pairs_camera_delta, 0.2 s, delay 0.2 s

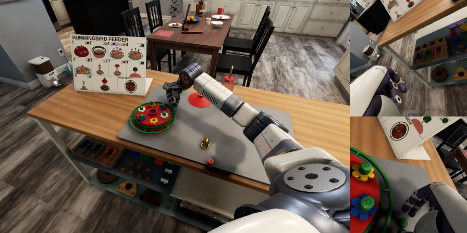R -7 -74 817, 0 72 69, -54 -58 61, 27, tips 15 25 124, 24 68 125, 7 68 125, -10 40 66, -21 39 59. L -503 293 375, -1 66 75, 14 74 -65, 23, tips 17 -20 106, 16 -73 108, 6 -44 74, -10 -40 66, -21 -39 59. Base. Head -33 44. Camera 547, 0 -72 -69

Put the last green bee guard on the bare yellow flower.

R: position x=+0 y=+5 z=+5 rotation rx=+0.1 ry=+0.0 rz=+0.0 grip=-5 thumb thumb_x=+0 thumb_y=+5 thumb_z=+0 index index_x=+0 index_y=-5 index_z=+0 middle middle_x=+0 middle_y=-4 middle_z=+0 ring ring_x=+0 ring_y=-1 ring_z=+0 little little_x=+0 little_y=+0 little_z=+0 | L: position x=+0 y=+0 z=+0 grip=+1 thumb thumb_x=+0 thumb_y=+0 thumb_z=+0 index index_x=+0 index_y=+0 index_z=+0 middle middle_x=+0 middle_y=+0 middle_z=+0 little little_x=+0 little_y=+0 little_z=+0 | base forward=+0 left=+0 turn_left=+0.0
